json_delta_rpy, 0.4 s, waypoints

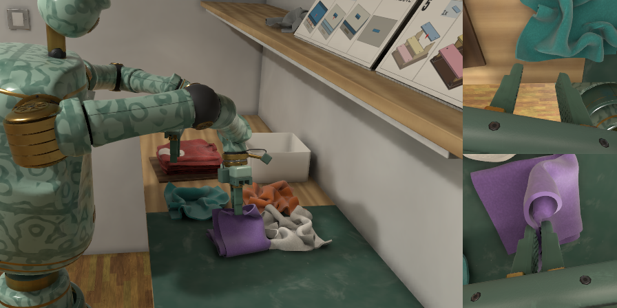R 520 19 91, 4 -26 -97, 17 -95 26, 6. L 380 297 142, 1 0 -100, -25 -97 0, 40. Base. Camera 245 -1158 693, 20 92 -35, 98 -19 5

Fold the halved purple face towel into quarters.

{"right": {"position": {"x": -3.7, "y": 18.5, "z": -28.2}, "rotation": {"roll": -6.0, "pitch": -1.4, "yaw": 0.5}}, "left": {"position": {"x": 0.7, "y": 0.2, "z": 0.2}}}
